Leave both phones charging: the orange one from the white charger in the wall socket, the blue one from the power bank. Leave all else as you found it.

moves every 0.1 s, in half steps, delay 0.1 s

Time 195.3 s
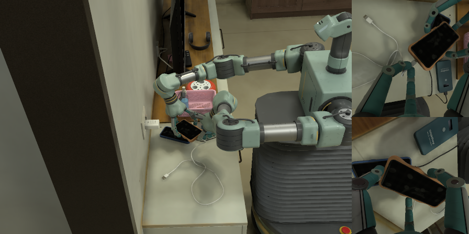C539 R489799605531595491552475418097t500432647i545523647m453521647e537739632 L507791577460590518461466585068t500612626i506498646m493497646e530719498

Li496500496m506501496
Li496499496m509501494
Li495498496m511502493
Li491502493m513506490
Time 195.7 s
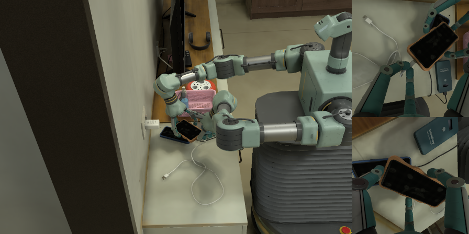C539 R489799604531595491552475418097t500432647i545523647m453521647e537739632 L507791577460590518461465585071t500612626i508495645m493494646e530719499

L499498502t500496504i487505492m515510489
Lt500484513i484507492m515513489
Lt500474519i486506495m512513491
Lt500476515i487505496m511513492
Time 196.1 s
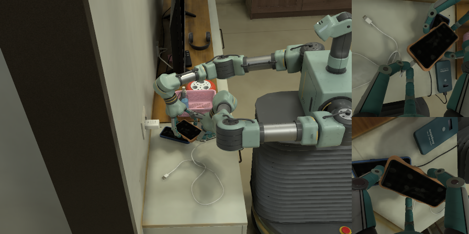C539 R489799604531595491552475418097t500432647i545523647m453521647e537739632 L507791577460590518461465585063t500602635i508496645m494496644e530719499

Li487504496m511512493
Li485504495
Lt500499501i484504492m513509493
Lt500501500i483504489m515508491
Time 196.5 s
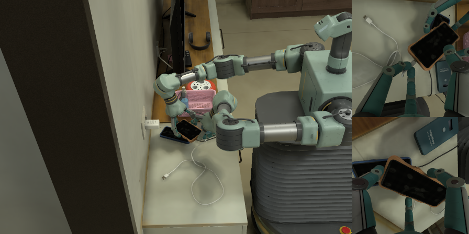C539 R489799605531595491552476418097t500432647i545523647m453521647e537739632 L507791577460590518461465585048t500583646i505498647m492498646e530719499

Lt500502500i485503491m517507490
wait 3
L497500505
L496502507
L495504510
